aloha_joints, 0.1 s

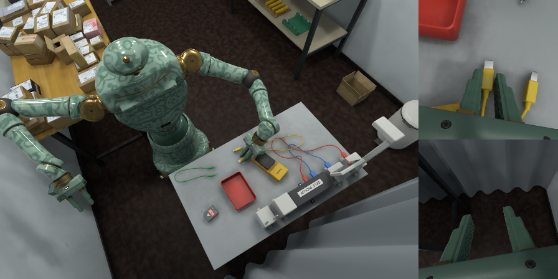R joints 50 121 -52 133 83 -24 -143, 445 -443 179, 74 9 -67, 13 -99 0, 40. L joints 57 54 -44 87 -106 91 -102, 544 267 23, 5 -64 -77, -100 3 -9, 16. Torso joints 227. Base. Camera 886 27 1104, -43 12 -90, 47 88 -11
[0.999, 0.944, -0.776, 1.521, -1.854, 1.592, -1.776, 0.15, 0.879, 2.112, -0.907, 2.329, 1.446, -0.417, -2.496, 0.36, 0.227, 0.000, 0.000, 0.000]

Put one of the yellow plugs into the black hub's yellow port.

[1.052, 0.910, -0.823, 1.449, -1.864, 1.671, -1.787, 0.15, 0.880, 2.113, -0.908, 2.329, 1.447, -0.415, -2.497, 0.36, 0.227, 0.000, 0.000, 0.000]
